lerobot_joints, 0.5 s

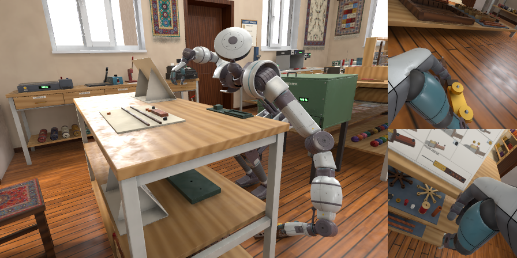R joints 104 123 -36 141 -77 62 -149, 466 -431 896, -1 0 -100, 100 0 -1, 30, tips 21 33 153, 30 83 154, 6 83 154. L joints 17 40 -3 47 -50 73 99, 212 511 79, -23 -72 -66, -96 28 3, 69, tips 23 3 155, 23 -119 156, 8 -56 79. Torso joints 128. Camera 1109 1272 1034, -39 -88 -29, -91 42 -4
{"right_j1.pos": 103.6, "right_j2.pos": 123.1, "right_j3.pos": -35.8, "right_j4.pos": 141.3, "right_j5.pos": -76.6, "right_j6.pos": 61.7, "right_j7.pos": -148.7, "right_grip.pos": 25, "right_thumb_x.pos": 21.4, "right_thumb_y.pos": 32.9, "right_thumb_z.pos": 153.0, "right_index_x.pos": 30.1, "right_index_y.pos": 82.7, "right_index_z.pos": 154.3, "right_middle_x.pos": 6.3, "right_middle_y.pos": 83.2, "right_middle_z.pos": 154.4, "left_j1.pos": 17.3, "left_j2.pos": 40.1, "left_j3.pos": -3.2, "left_j4.pos": 47.0, "left_j5.pos": -50.0, "left_j6.pos": 72.5, "left_j7.pos": 98.9, "left_grip.pos": 58, "left_thumb_x.pos": 22.7, "left_thumb_y.pos": 2.6, "left_thumb_z.pos": 154.6, "left_index_x.pos": 22.9, "left_index_y.pos": -118.8, "left_index_z.pos": 155.8, "left_middle_x.pos": 8.5, "left_middle_y.pos": -55.6, "left_middle_z.pos": 78.7, "t1.pos": 127.8}

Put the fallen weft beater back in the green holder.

{"right_j1.pos": 103.6, "right_j2.pos": 123.1, "right_j3.pos": -35.9, "right_j4.pos": 141.4, "right_j5.pos": -76.6, "right_j6.pos": 61.7, "right_j7.pos": -148.7, "right_grip.pos": 25, "right_thumb_x.pos": 21.4, "right_thumb_y.pos": 32.7, "right_thumb_z.pos": 153.0, "right_index_x.pos": 30.0, "right_index_y.pos": 82.7, "right_index_z.pos": 154.3, "right_middle_x.pos": 6.3, "right_middle_y.pos": 83.3, "right_middle_z.pos": 154.3, "left_j1.pos": 13.9, "left_j2.pos": 41.7, "left_j3.pos": 0.3, "left_j4.pos": 51.5, "left_j5.pos": -50.0, "left_j6.pos": 71.1, "left_j7.pos": 101.2, "left_grip.pos": 66, "left_thumb_x.pos": 21.4, "left_thumb_y.pos": 9.7, "left_thumb_z.pos": 153.2, "left_index_x.pos": 21.9, "left_index_y.pos": -125.5, "left_index_z.pos": 153.6, "left_middle_x.pos": 8.5, "left_middle_y.pos": -54.4, "left_middle_z.pos": 92.5, "t1.pos": 128.0}
